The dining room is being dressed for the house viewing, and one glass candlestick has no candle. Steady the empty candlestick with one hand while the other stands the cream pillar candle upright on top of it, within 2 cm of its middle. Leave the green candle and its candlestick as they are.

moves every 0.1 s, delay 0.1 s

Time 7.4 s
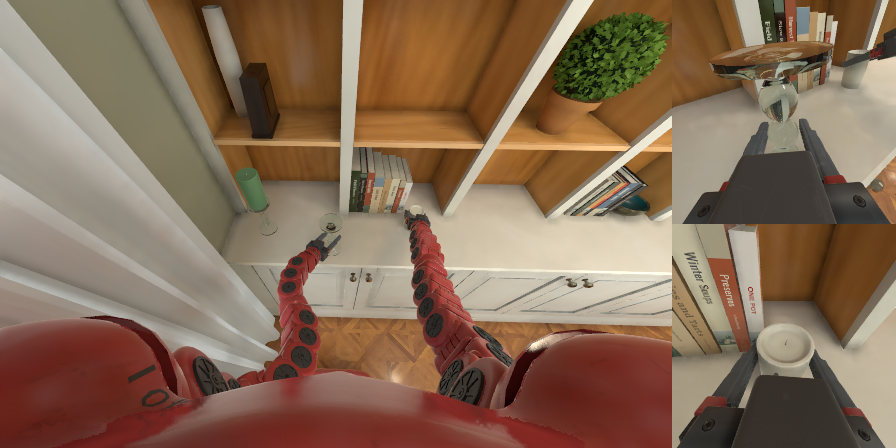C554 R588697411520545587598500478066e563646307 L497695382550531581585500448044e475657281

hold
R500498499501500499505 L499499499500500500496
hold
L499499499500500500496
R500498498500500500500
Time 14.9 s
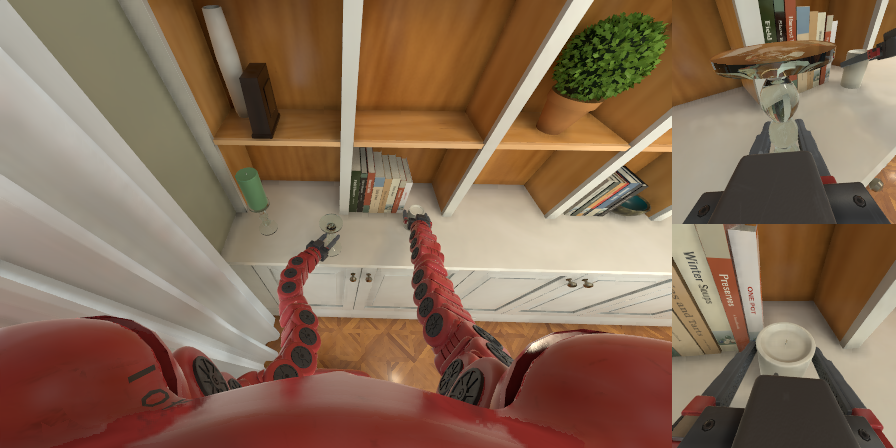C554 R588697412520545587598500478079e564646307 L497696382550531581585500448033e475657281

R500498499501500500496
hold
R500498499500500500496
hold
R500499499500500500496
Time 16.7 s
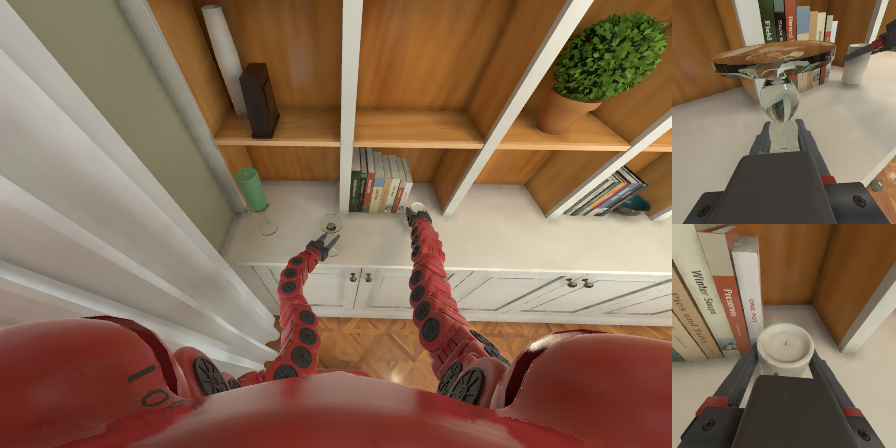C554 R588692412520546587597500478065e561646306 L497696382550531581585500448033e475657281

R500468499
R500476499
R500484499
hold
hold
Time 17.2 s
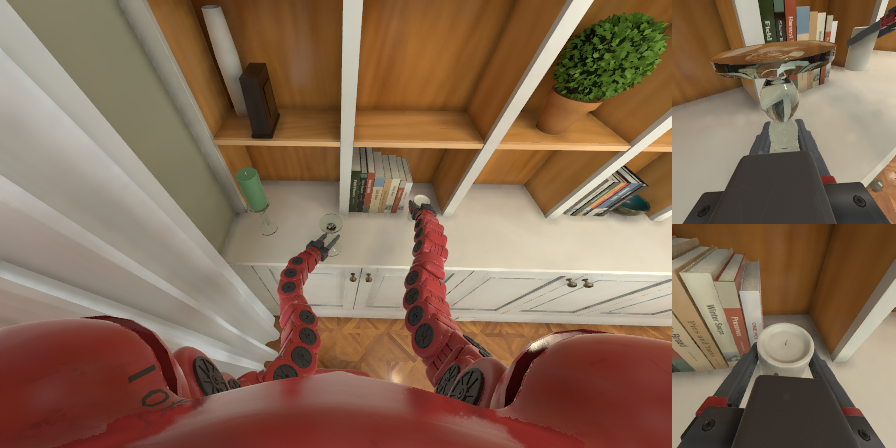C554 R588681411520545587597500478065e558644305 L497696382550531581585500448033e475657281

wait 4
R499498499
hold
hold
R499497499
R499497499
hold
hold
R497493493500497500500
R493488487500494500500
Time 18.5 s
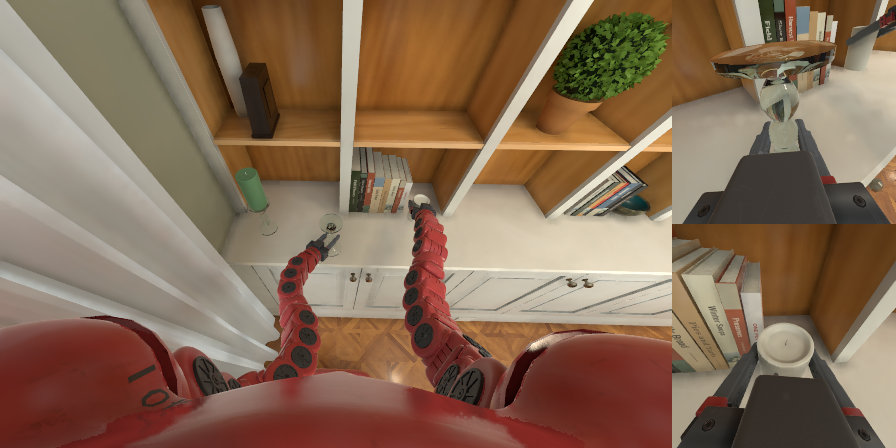C554 R588680412520545587597500478065e557644305 L497696382550531581585500448033e475657281

R484479478500490500500
R473472473501486500500
R460464472502483499500e476498482
R447462474502481499500 L499499499
R439460479502481499500
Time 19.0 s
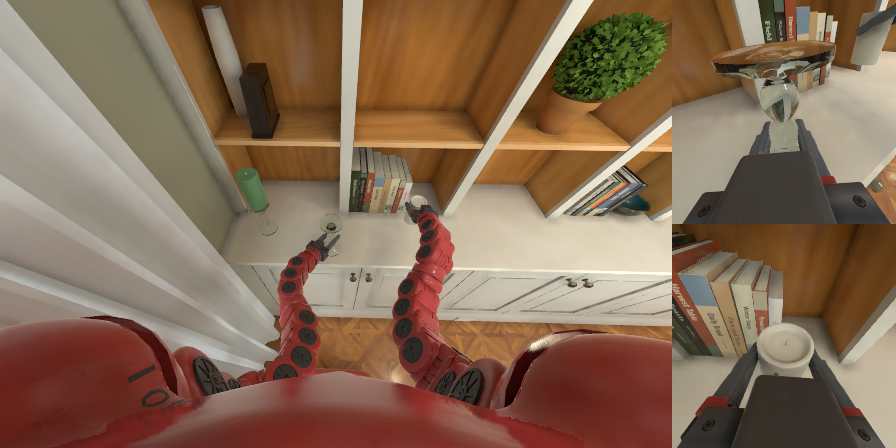C554 R579671403506545589600500494065e552645299 L497696382550531581585500448032e475657281

R434461482501481500500
R432461485501482500500
R430463485500482500500
R431463485501482500500
R430463484501482500500
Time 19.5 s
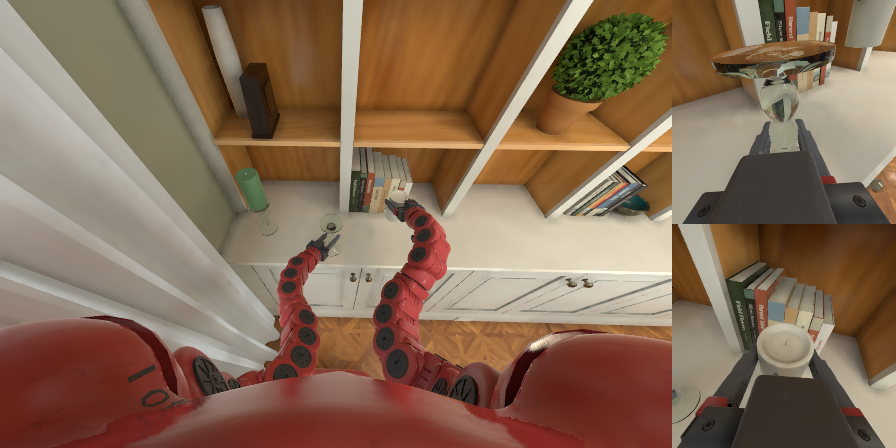C554 R553657395483545588598500519065e540641295 L497696382550531581585500448032e475657281

R430463483501481501500
R430463483501482500500
R429467483500482500500e473481501
R427472482500483500500
R426479482500485501500
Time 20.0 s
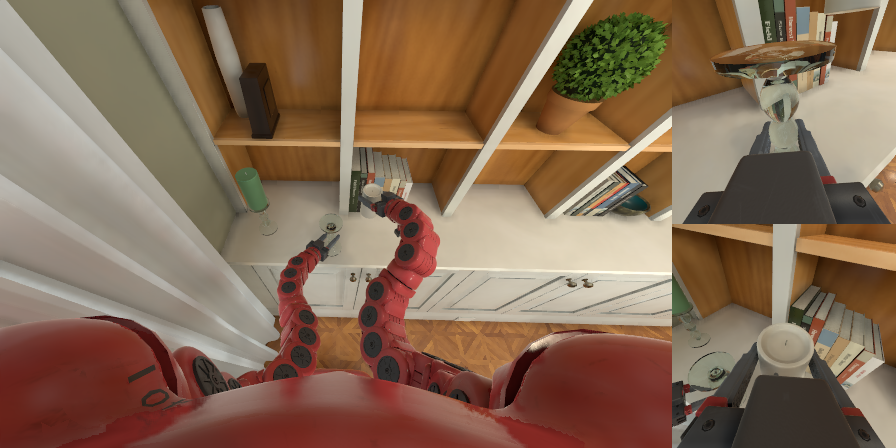C554 R528645390465545582592500540065e529634295 L497696382550531581585500448032e475657281

R424487481500486501500
R428494482501488501500
R437499483501489500500
R452509487501492500500
R468517490500495500500
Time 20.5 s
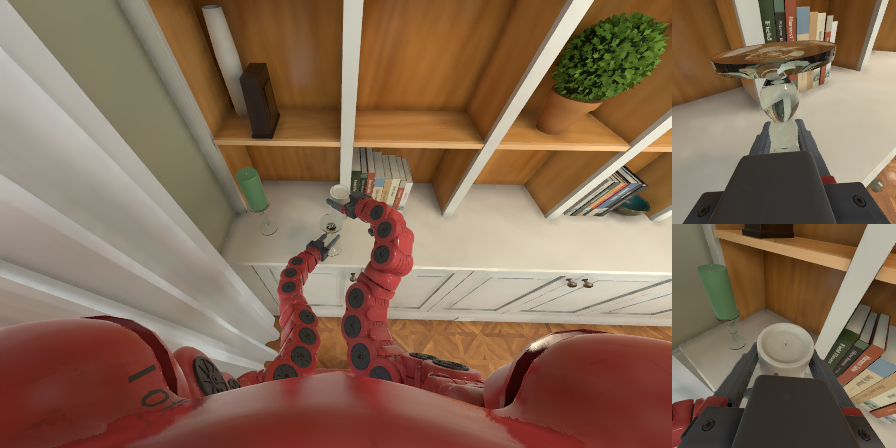C554 R498640383449544574582500557065e517631291 L497696382550531581585500448032e475657281

R483521494
R492519496
R498515498
R500512498
R501507498
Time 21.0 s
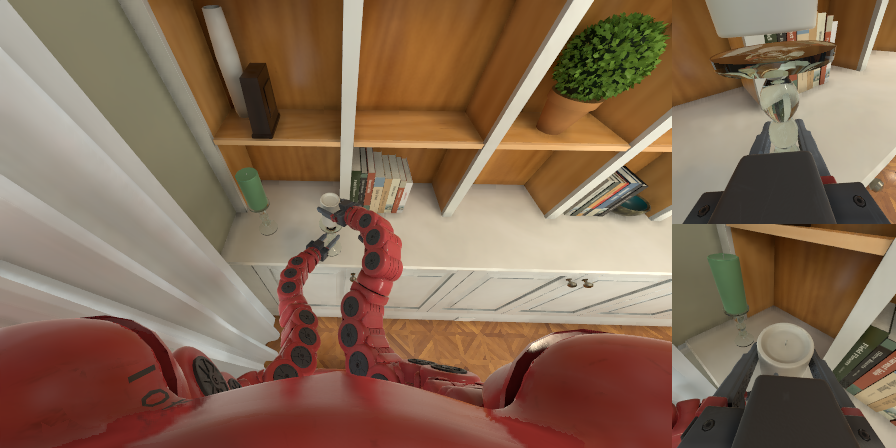C554 R491647381447545572580500560065e514635288 L497696382550531581585500448032e475657281

hold
R501499499
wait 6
R501499499500499500515
hold
hold
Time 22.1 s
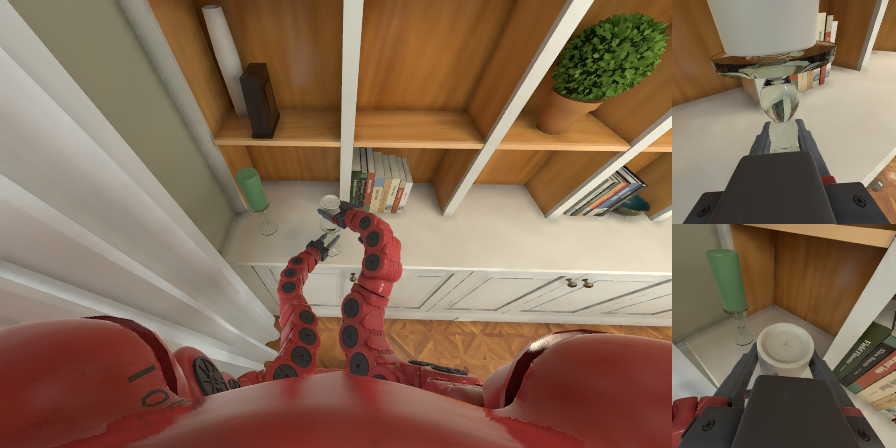C554 R492650381446545572580500560065e515637287 L497696382550531581585500448032e475657281

hold
hold
hold
hold
hold
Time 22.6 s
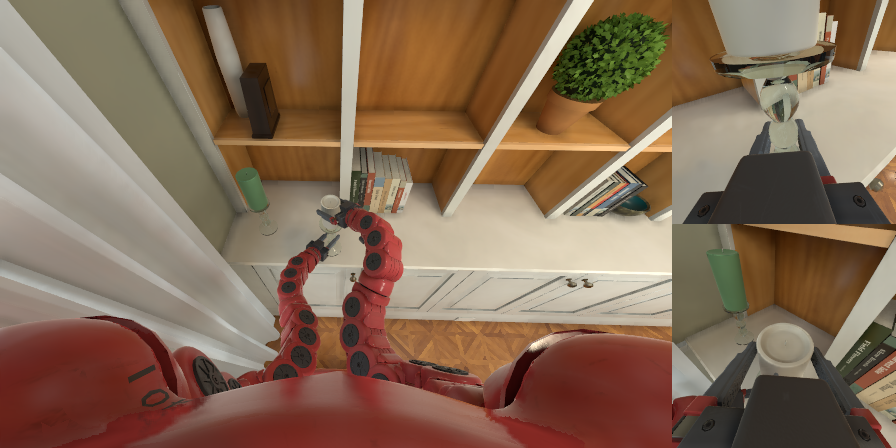C554 R492650381446545571580500560080e515637288 L497696382550531581585500448032e475657281

R501499496
R505498491
R511497483e499500489 L500499499500500500540
R518496475 L500499499500500500540
R525496466 L500499499500500500540
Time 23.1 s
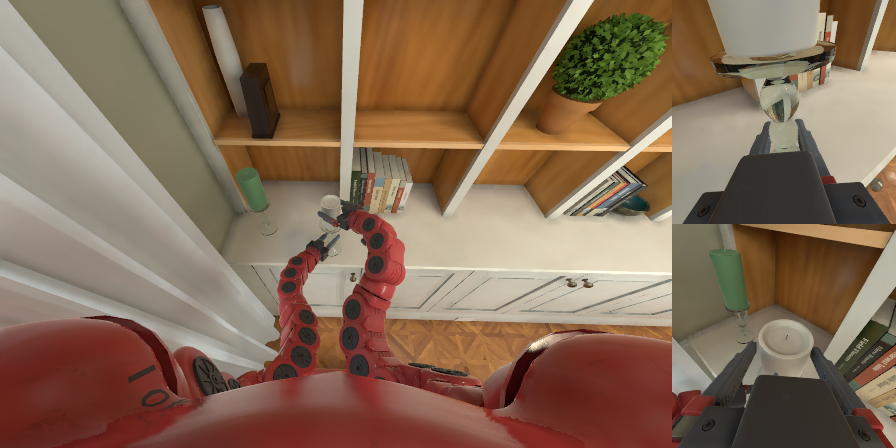C554 R494649378446545571580500560080e515637286 L497696382550531581585500448032e475657281

R531496458 L500498499500500500540
R531496457500500500500 L499498498500500500528
R526496464 L498498496
R520498473 L497498494
R516497480500500500500e522515489 L496499492
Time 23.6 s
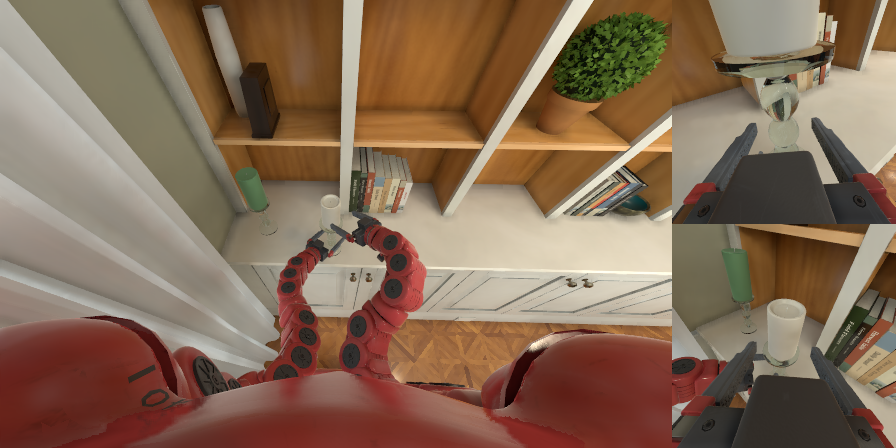C554 R505648363446544572580500560080e518638277 L497695382550531581585500447080e475657281

R514497483e541527488 L492499487
R514497483e560534486 L487499479
R509500484e558527488 L482499469
Re540516492 L478499460
L474499457
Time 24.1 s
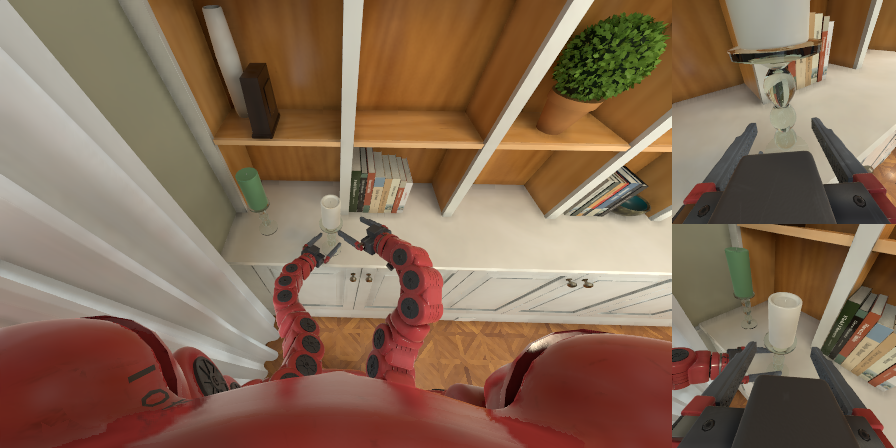C554 R511647357447544572581500559080e533647271 L492695374550531581585500448080e476658276

R499499498 L475500458
L479499466
L483499474501500500500
L491499482
hold
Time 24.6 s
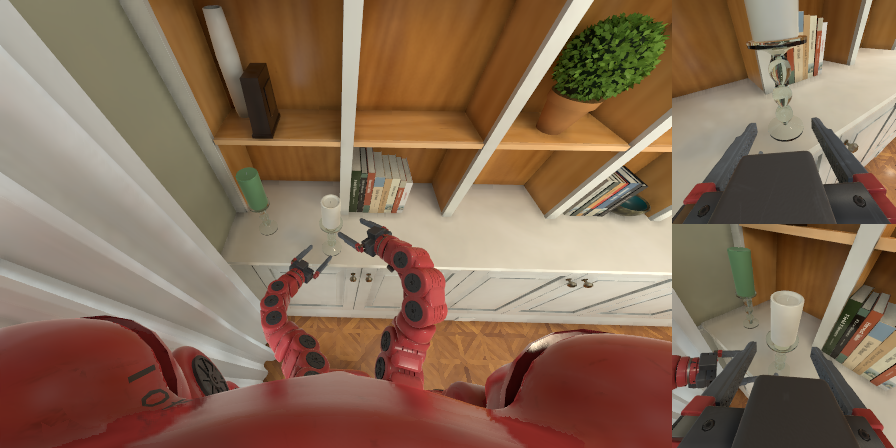C554 R510647356446544572580500560080e538649270 L484696360550531581585500448080e477659266

hold
hold
L499499499
hold
hold
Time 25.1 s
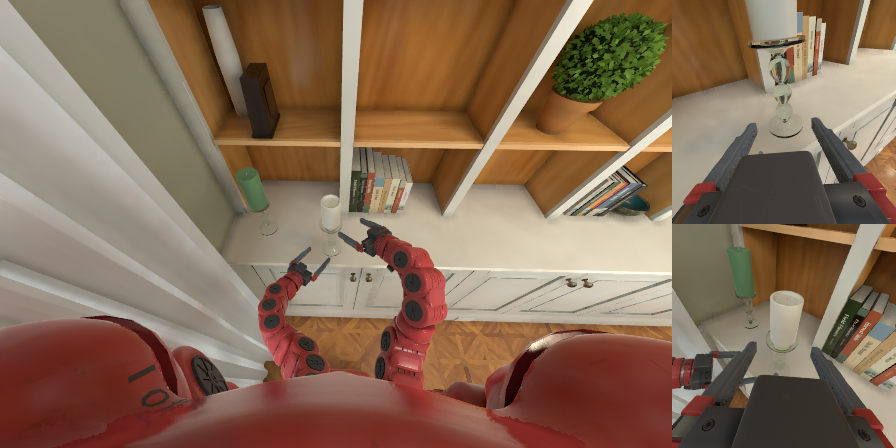C554 R510647356446544572580500560080e538649270 L483696359550531581585500448080e477660265

hold
hold
hold
hold
hold
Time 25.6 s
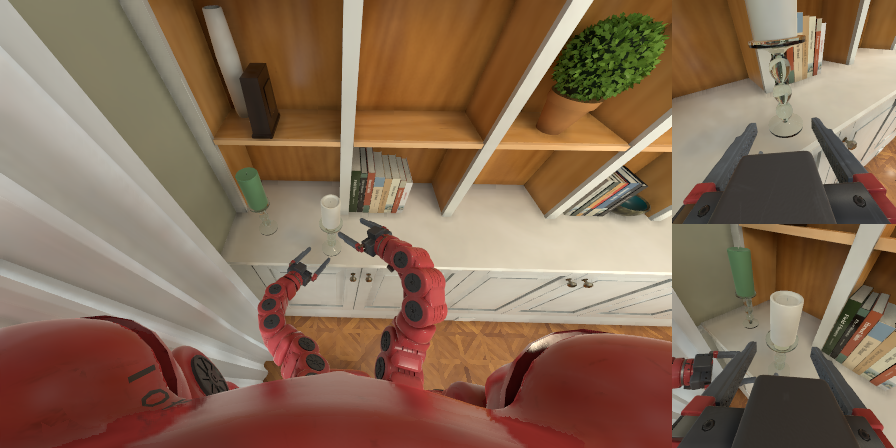C554 R510647356446544572580500560080e538649270 L482696359550531581585500448080e477660265

done
